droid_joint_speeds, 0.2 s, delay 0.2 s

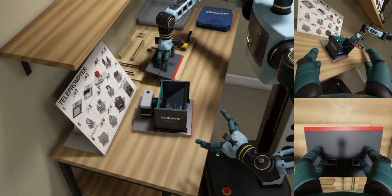R joints 72 65 -86 111 78 -81 -22, 432 -271 94, 0 0 -100, 36 93 0, 104, tips 19 -60 131, 19 60 131, -19 51 132, -19 -52 132. L joints 87 124 -119 125 -13 54 -172, 314 291 214, 48 -85 -20, -68 -51 53, 112, tips 19 66 131, 19 -66 131, -19 -66 131, -19 66 131. Torso joints 701. Base. Camera 521 958 1024, 1 -72 -69, -100 3 -5

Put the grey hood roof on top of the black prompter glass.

[0.26, -0.32, 0.14, 0.19, 0.23, -0.34, 0.37, 0.07, 0.000, 0.000, 0.000, 0.000, 0.000, 0.000, 0.000, 0.000, 0.000, 0.000, 0.000, 0.000, 0.00, 0.00, 0.00, 0.00, 0.00, 0.00, 0.00, 0.00, 0.000, 0.000, 0.000, 0.000, 0.000, 0.000, 0.000, 0.000, 0.000, 0.000, 0.000, 0.000, 0.000, 0.000, 0.000, 0.00]
